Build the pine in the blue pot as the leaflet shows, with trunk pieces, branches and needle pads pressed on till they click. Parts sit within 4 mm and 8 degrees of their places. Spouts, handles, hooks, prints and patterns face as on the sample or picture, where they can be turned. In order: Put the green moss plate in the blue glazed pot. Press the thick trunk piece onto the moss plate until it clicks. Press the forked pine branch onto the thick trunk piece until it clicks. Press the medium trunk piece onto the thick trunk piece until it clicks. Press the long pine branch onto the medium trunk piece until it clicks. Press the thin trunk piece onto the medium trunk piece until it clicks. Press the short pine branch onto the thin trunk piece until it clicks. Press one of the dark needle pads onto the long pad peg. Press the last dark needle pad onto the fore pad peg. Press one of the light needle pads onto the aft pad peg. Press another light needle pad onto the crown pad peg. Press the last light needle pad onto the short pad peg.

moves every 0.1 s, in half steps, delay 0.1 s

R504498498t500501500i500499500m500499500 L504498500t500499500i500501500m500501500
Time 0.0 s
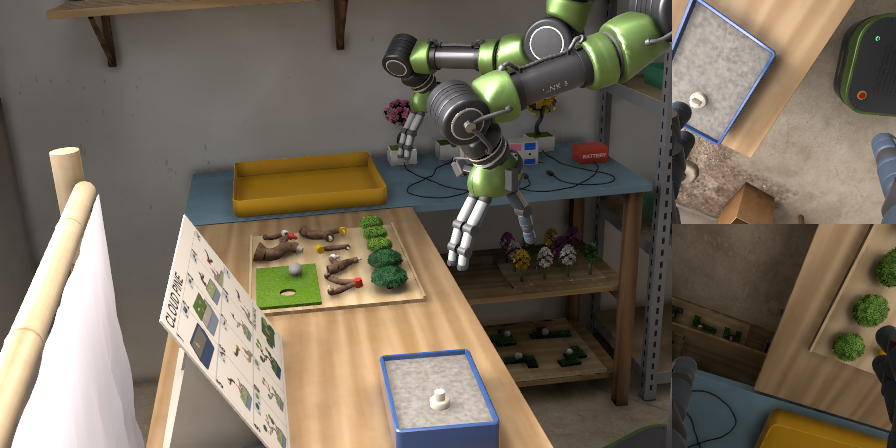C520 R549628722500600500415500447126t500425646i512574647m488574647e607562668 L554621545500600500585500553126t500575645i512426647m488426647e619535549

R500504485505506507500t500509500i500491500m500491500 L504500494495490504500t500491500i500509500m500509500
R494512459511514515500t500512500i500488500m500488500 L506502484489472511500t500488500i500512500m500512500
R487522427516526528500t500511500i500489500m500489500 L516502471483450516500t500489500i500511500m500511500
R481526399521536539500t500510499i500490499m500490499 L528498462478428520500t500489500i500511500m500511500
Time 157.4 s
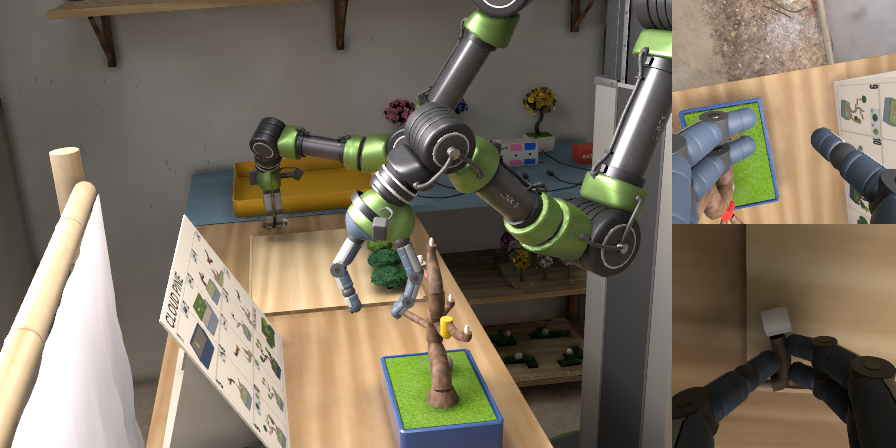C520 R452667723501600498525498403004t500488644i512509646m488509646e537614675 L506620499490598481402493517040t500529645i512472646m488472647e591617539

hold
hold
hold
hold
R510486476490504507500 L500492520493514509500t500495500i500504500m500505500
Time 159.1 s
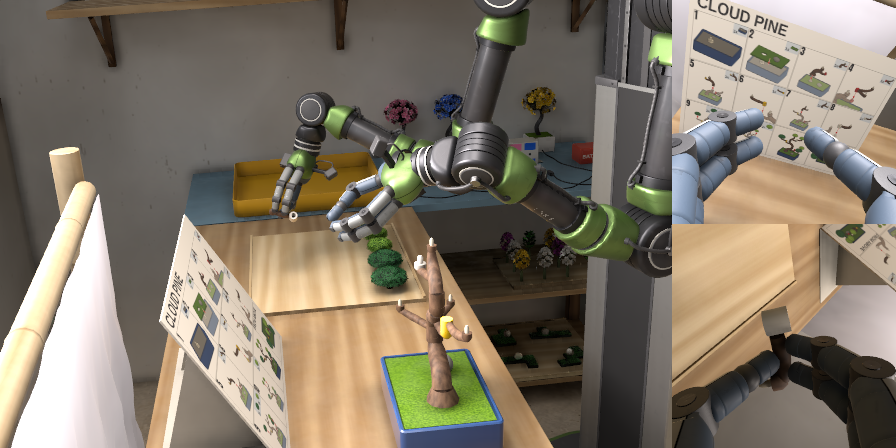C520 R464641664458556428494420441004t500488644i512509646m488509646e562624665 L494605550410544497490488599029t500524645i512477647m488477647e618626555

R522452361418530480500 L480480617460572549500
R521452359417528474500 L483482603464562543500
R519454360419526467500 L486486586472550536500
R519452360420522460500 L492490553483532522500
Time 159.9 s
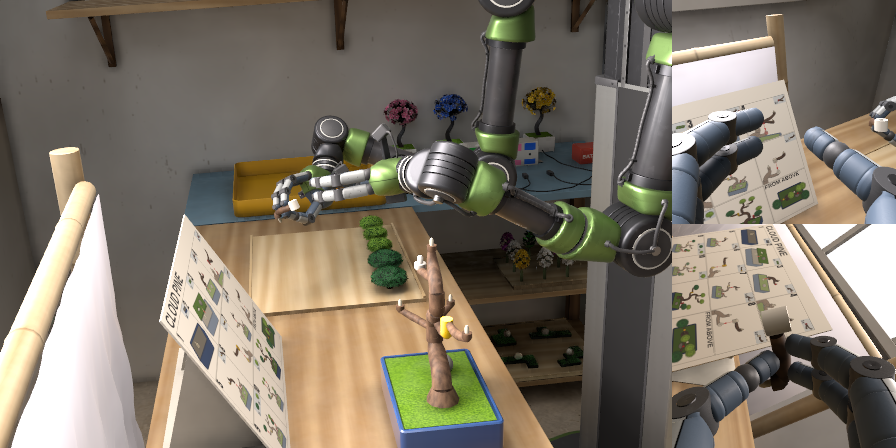C520 R470624615446502416450419530004t500488644i512509646m488509646e575626658 L490601573407518531534517593030t500524645i512477647m488477647e612625555

R521454359432492436500
R520454361437486433500
R520456368442480435500
R518462384452478442500
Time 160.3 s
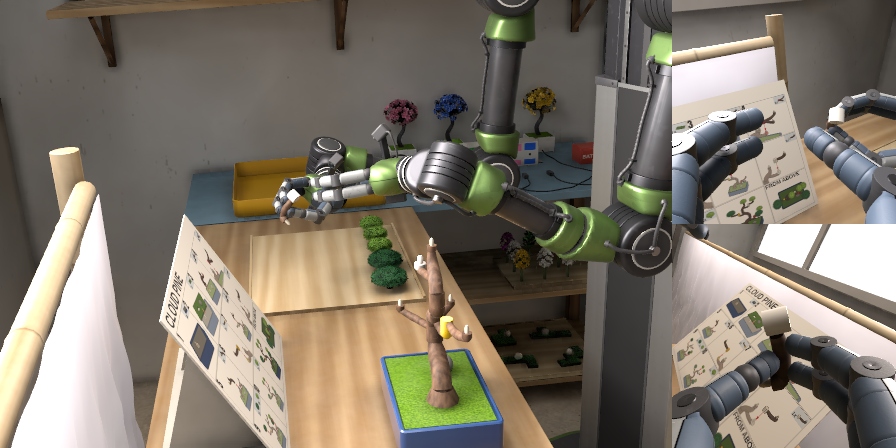C520 R473615589451489414421464550004t500488644i512509646m488509646e573626657 L489602573407519531534517592030t500524645i512477647m488477647e612625555

R516468404463480453500
R510480441476486469500
R507490471
hold
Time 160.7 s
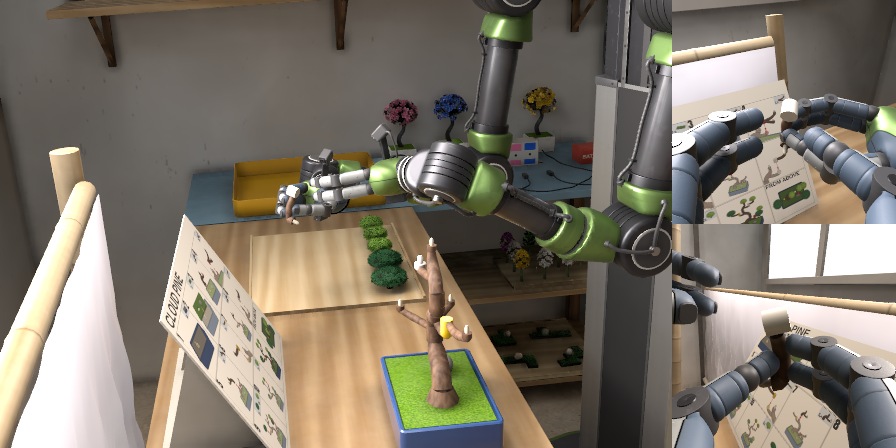C520 R475612579455486412413485547004t500488644i512509646m488509646e569625655 L489602572407519531534517593030t500524645i512477647m488477647e612625555

hold
hold
L492502506
L479504513498500501500
L467508518
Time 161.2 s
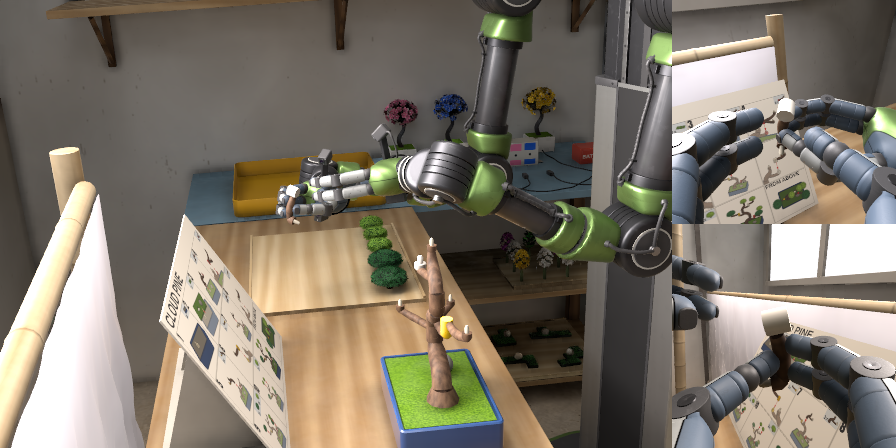C520 R475612579455485412413486546004t500488644i512509646m488509646e569625655 L489602573407519531534517593030t500524645i512477647m488477647e611625555

L462508523
L461508521498500501500
L466506517t500496500i500505500m500504500
L472504512t500495500m500505500
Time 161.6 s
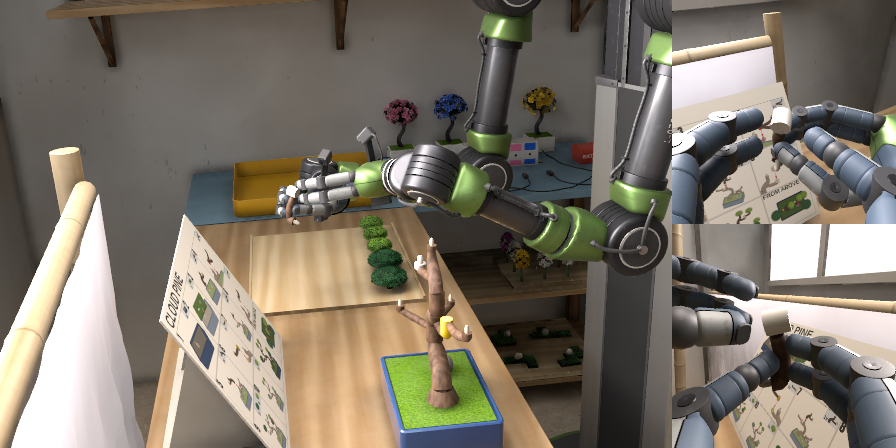C520 R475612579455485412413486546004t500488644i512509646m488509646e569625655 L481604577407519531534518592028t500523645i512477647m488478647e606624555

L479504507t500495500i500506500m500505500
Rt500509496i500489495 L487502505t500495500i500506500m500505500
Lt500495500i500506500m500505500
Lt500495500i500506500m500505500
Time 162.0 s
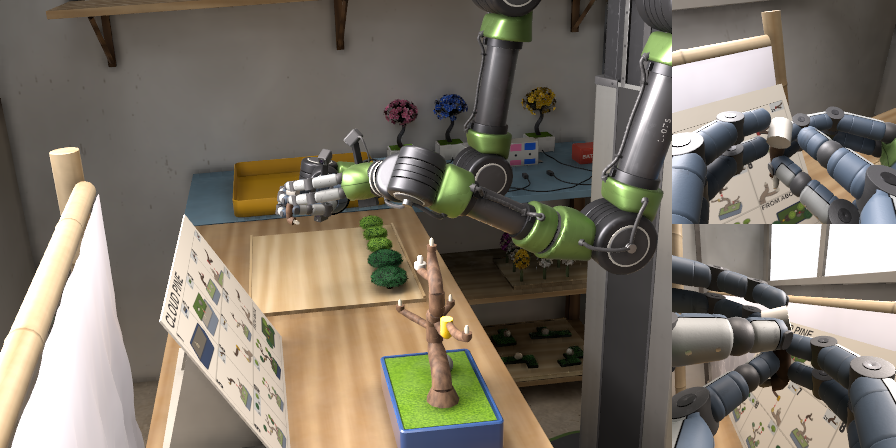C520 R475612579455486412413486546004t500488644i512509646m488509646e569625655 L478604578407519531534518592017t500518645i512484647m488483647e604623555

Lt500495500i500506500m500505500
Lt500495500i500501500m500505500
Lt500495498i500504498m500504498
Lt500487494i500511495m500510496
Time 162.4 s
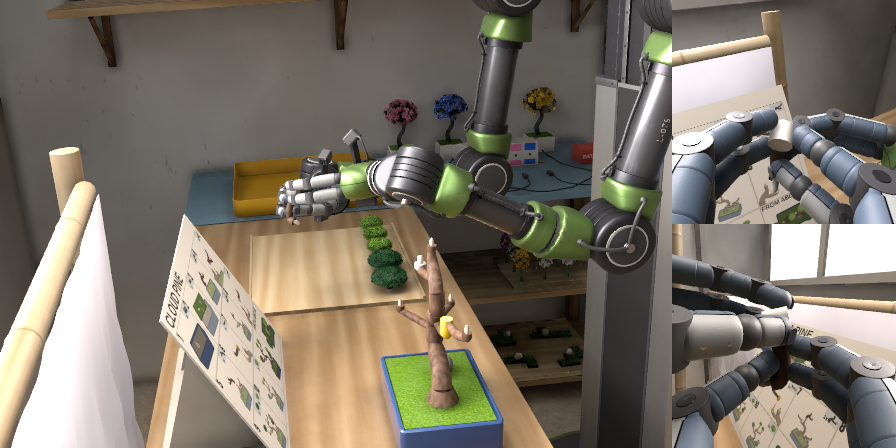C520 R475612579455485412413486546004t500488644i512509646m488509646e569625655 L478604578407519531534518592010t500514646i512487648m488486647e604623555

Lt500480489i500518492m500517492
Lt500479489i500518492m500518492
Li500519491m500519491
Li500519492
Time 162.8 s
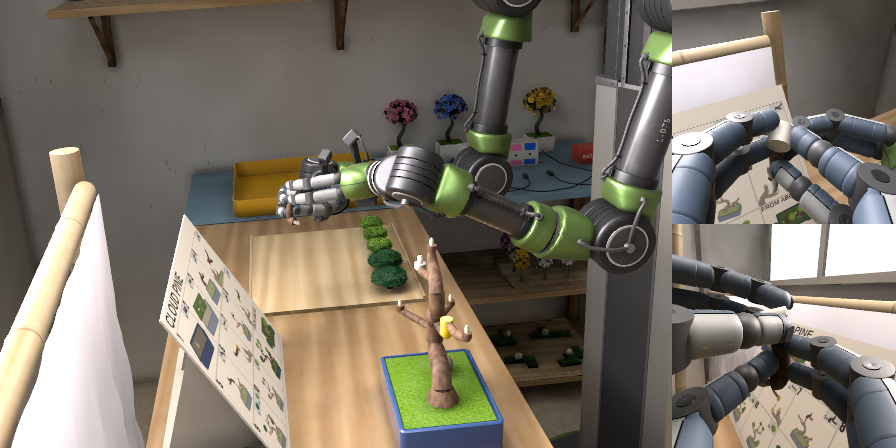C520 R475612579455486412413486546004t500488644i512509646m488508646e569625655 L478604578407519531534518592007t500511644i512488646m488486647e604623555

hold
Li500518492
Rt500508498i500492497m500494498
Rt500503499i500497499m500498499
R501500502t500499500i500501500m500501500
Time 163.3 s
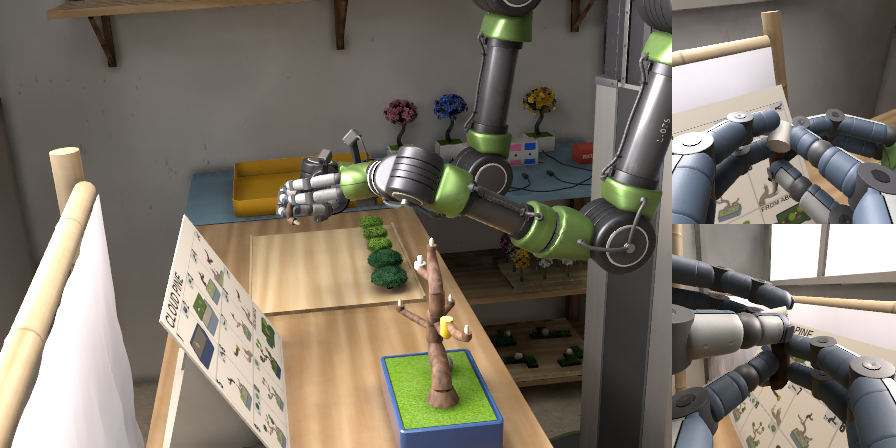C520 R475612579455486412413486546005t500487645i512509646m488509646e569625655 L478604578407519531534518592007t500511644i512488646m488487647e604623555

Rt500498500i500502500m500502500
Rt500497500i500503500m500503500
R502500499t500496500i500505500m500505500
Rt500494500i500508500m500508500
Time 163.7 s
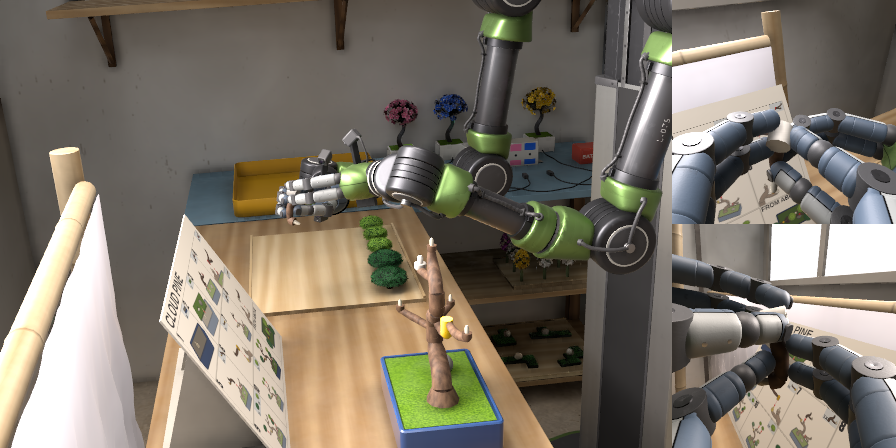C520 R475612579455485412413486546010t500484645i512511646m488511646e569625655 L478604578407519531534518592007t500511644i512488646m488487646e604623555

R508498508t500493500m500507500
R512498519t500496500i500505500
R517502536t500500501
R519506551502502499500 L504498498497500503500
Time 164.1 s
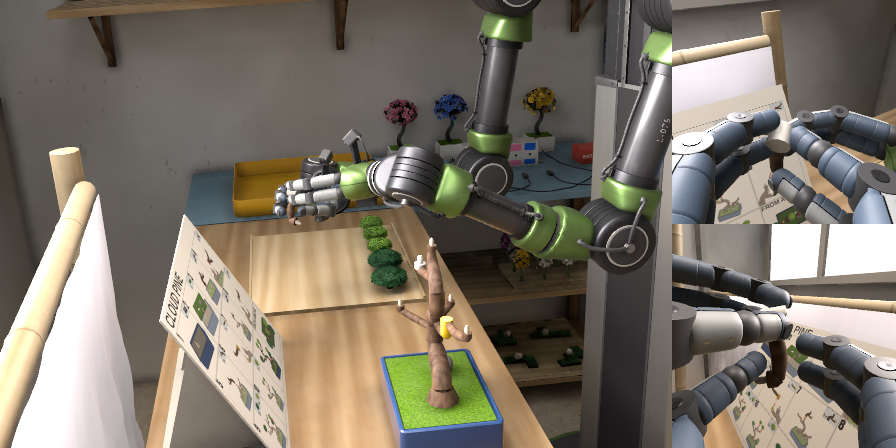C520 R476612581455486412413486546023t500478645i512518646m488518646e570626656 L478604578407519531534518592007t500511644i512488646m488487646e604623555

R508508566503508501500 L504498490485506511500
R491510577504516500500t500501500m500501500 L507500475468512522500
R464512585507524501500 L512500462448522537500
R444514584511530500500 L517500454435528547500
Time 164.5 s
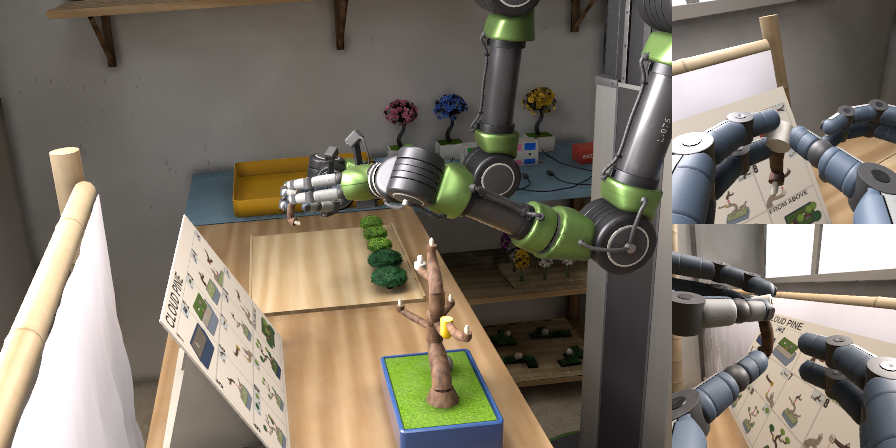C520 R476614593451487414415485551022t500479646i512519646m488519646e575626657 L479604576407515533536531588007t500511644i512488646m488487646e603623554

R439512576511532500500 L524496453426536555500
R446510562509528501500 L532494456422540557500
R466504538 L540492461420544558500
R484502518503510501500 L548490465422546557500
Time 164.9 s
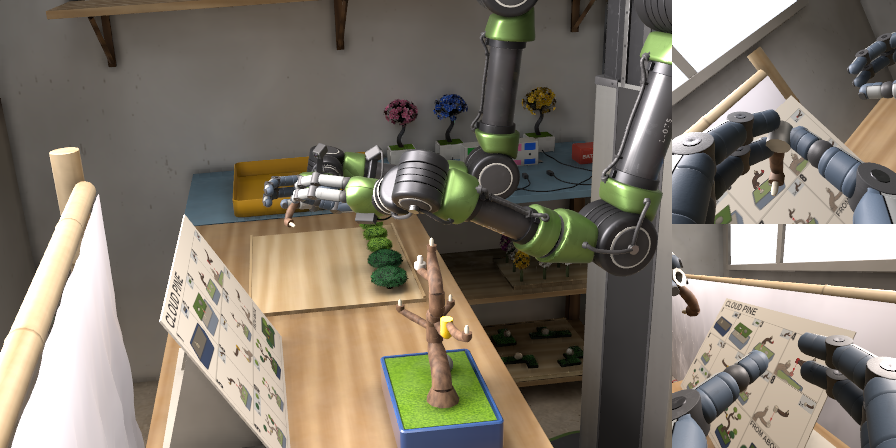C520 R465617606436492424426481564023t500480646i512519646m488519646e574626658 L483603567414502551532580551007t500511644i512489646m488487646e602623551

L553490467421548555500
L557490470421550555500
R503498501500500500500 L561492470420550553500
R503498501 L564494471422552552500
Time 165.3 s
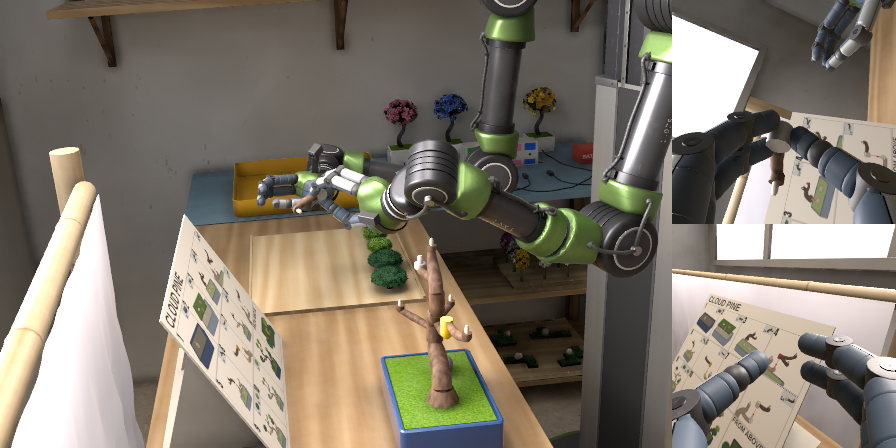C520 R464617607435492425427481565023t500480646i512519646m488519646e574626658 L493602562431506572510599501007t500511644i512489646m488487646e601622548

L567496468421554550500
L566500466423556548500
L567502463422558546500
L565506459421560544500
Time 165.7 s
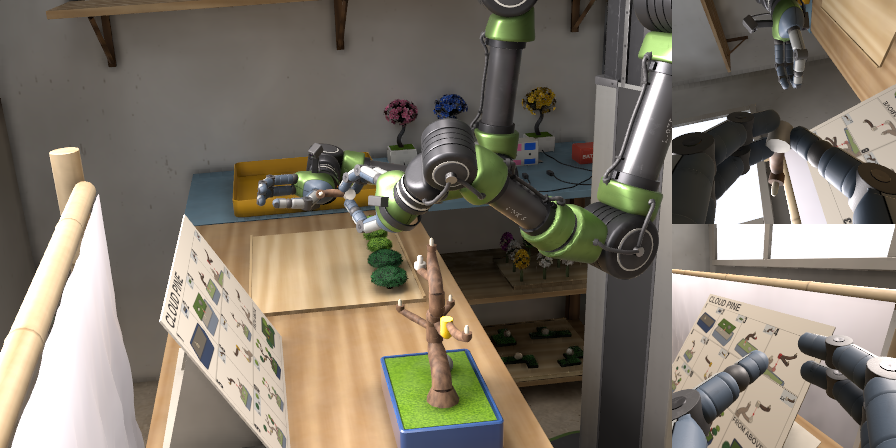C520 R464617607435492425427481565023t500480646i512519646m488519646e574626658 L503602557450523584480591463007t500511644i512489646m488487646e600622546

L563510454420562542500
L560512447422562542500
L556514442423564539500
L551516435423566534500t500481491m500520491
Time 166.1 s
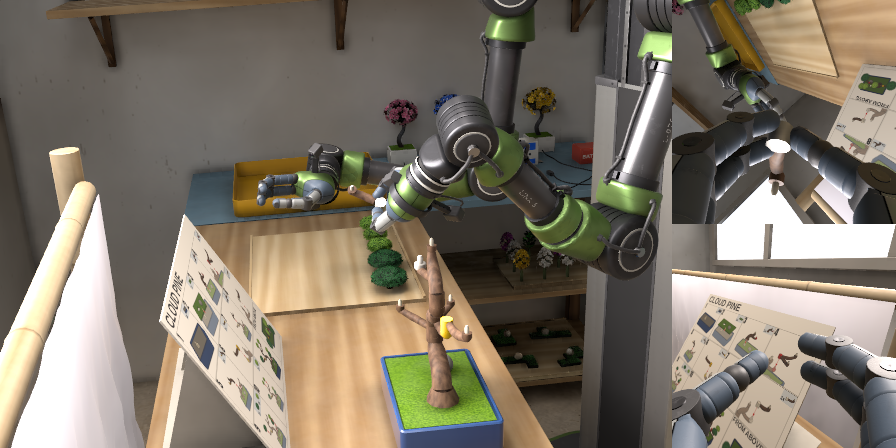C520 R464617607435492425427481565023t500480646i512519646m488519646e574626658 L514605549471552580443558442007t500511644i512489646m488487646e600621544

L545518431424568532500
L538518430427566528500
L528516434437560525500
L521512446449548519500
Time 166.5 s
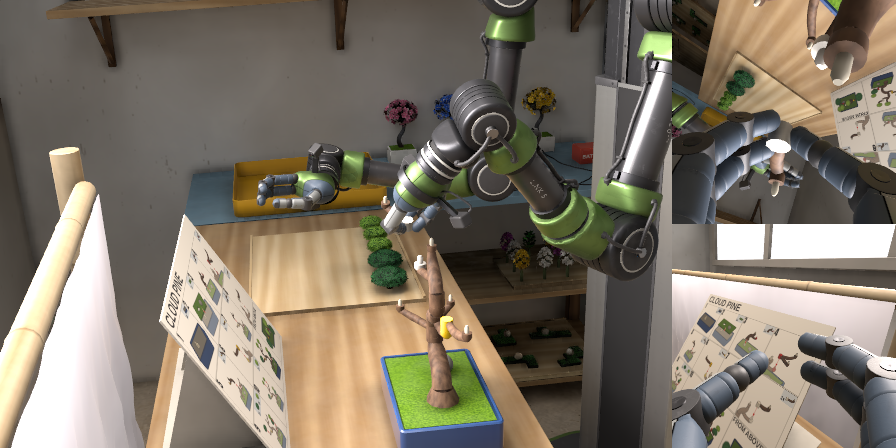C520 R464617607435492425427481565023t500480646i512519646m488519646e574626658 L522609537486579559414520453007t500512644i512489646m488487646e599621542

L512508467468532511500
L506504484
hold
hold
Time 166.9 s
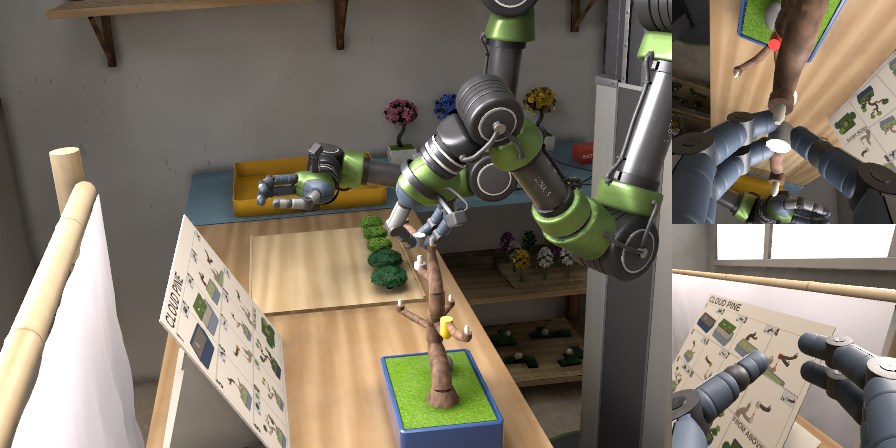C520 R464617607435492425427481565023t500480646i512519646m488519646e574626658 L523610531490588546406507467007t500512644i512489646m488487646e599620541

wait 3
L503498501
hold
hold
L503504501497500497500
L503510501495498493500
L503516501494498492500
L501518502
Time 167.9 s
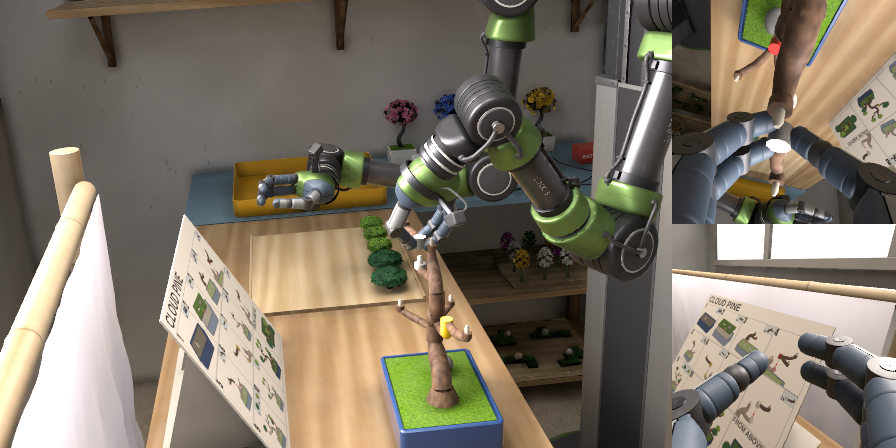C520 R464617607435492425427481565023t500480646i512519646m488519646e574626658 L524612531493590544406509467007t500512644i512489646m488487646e599620542

L500520500
L500522500
L502520499
L503516501
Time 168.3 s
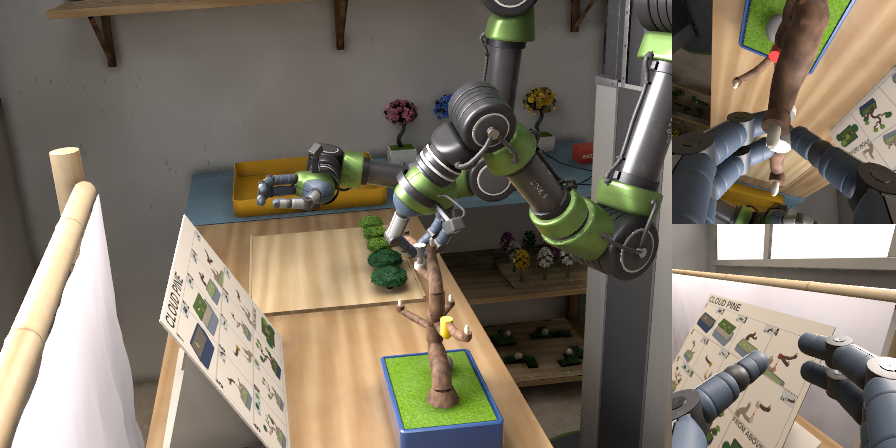C520 R464617607435492425427481565023t500480646i512519646m488519646e574626658 L523615531494590543406510466007t500512644i512489646m488487646e600621543

L503510501
hold
hold
hold
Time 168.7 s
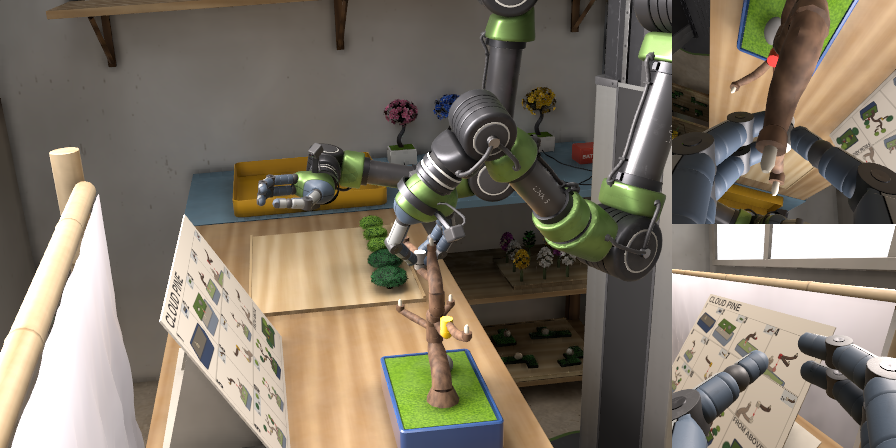C520 R464617607435492425427481565023t500480646i512519646m488519646e574626658 L523617531494590543406510466007t500512644i512489646m488487646e601621543

L503508503t500472483i500526486m500528485
L504518505t500466477i500531482m500532481
L504526505m500533481
L505532507i500531482
L505534507499500498500t500465475m500530483
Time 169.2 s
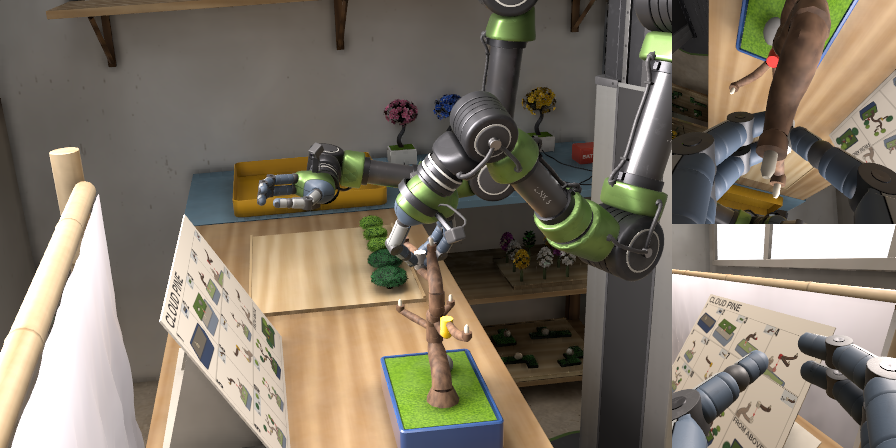C520 R465617607435492425427481565023t500480646i512519646m488519646e574626658 L524617531493590543406509466006t500511644i512489646m488488646e602622544

L503536507
hold
hold
L505522507
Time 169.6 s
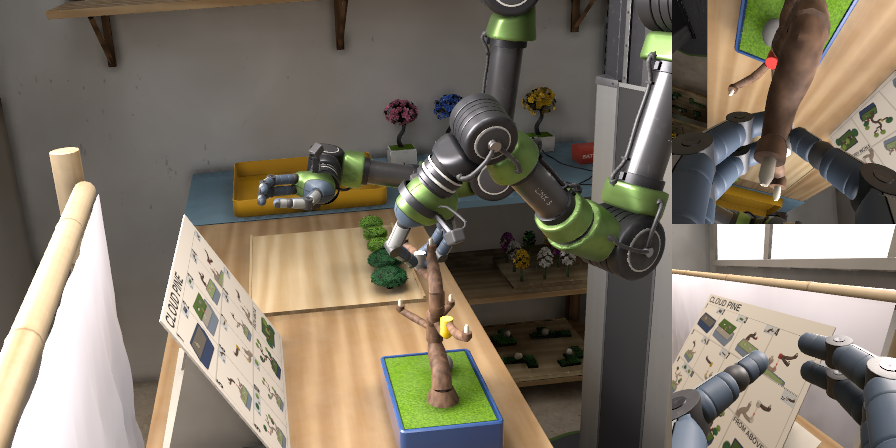C520 R464617607435492425427481565023t500480646i512519646m488519646e573626658 L523618531493590543406509466006t500511643i512488646m488487645e602622544

L504512505
L503502503
L503496501
L503496503
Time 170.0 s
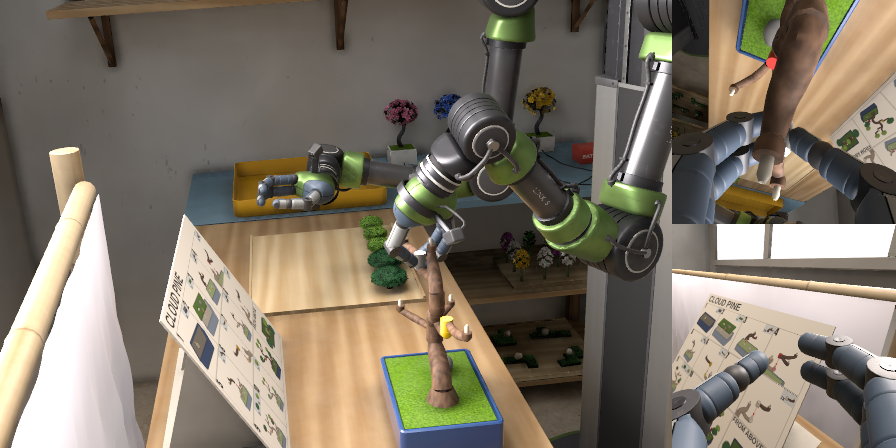C520 R464617607435492425427481565023t500480646i512519646m488519646e573626658 L523618531494590543406510467006t500510642i512488646m488487645e601622544

hold
L503498503
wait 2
L503496503
L503494501
L503492501
hold
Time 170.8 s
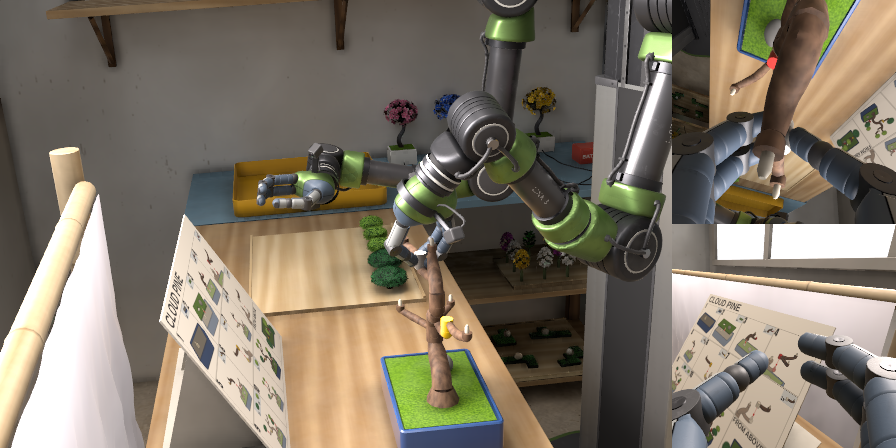C520 R464617607435492425427481565023t500480646i512519646m488519646e574626658 L523617531494590543406510466006t500511643i512488646m488487646e601621544

hold
Lt500473484i500524487m500524488
L502494504t500490496i500509497m500509497
Lt500501500i500499500m500499500
Lt500502500i500498500m500498500
L503496501t500502500i500497500m500497500
Lt500503500i500496500m500496500
